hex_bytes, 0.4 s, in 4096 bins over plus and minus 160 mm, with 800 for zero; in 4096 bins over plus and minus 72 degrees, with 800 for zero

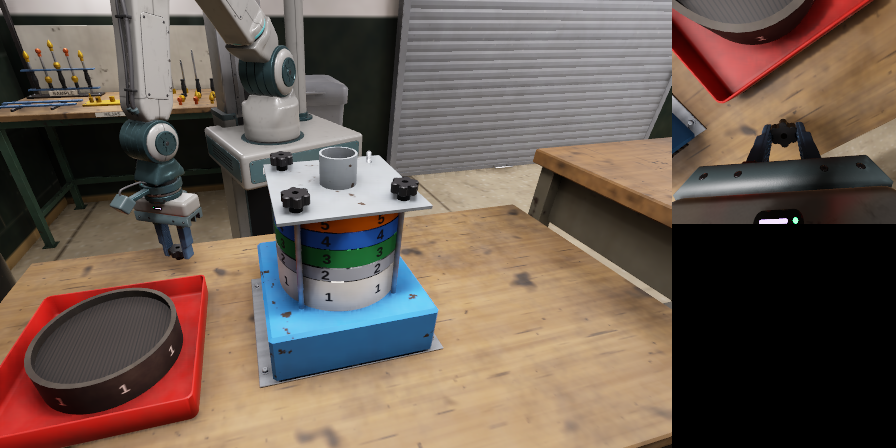R -312 404 596, 0 100 0, -97 0 24, 33. Base. Camera 461, 0 50 87, 100 -1 0

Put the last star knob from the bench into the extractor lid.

8186FA2E57FE80B3C6FF8800800800
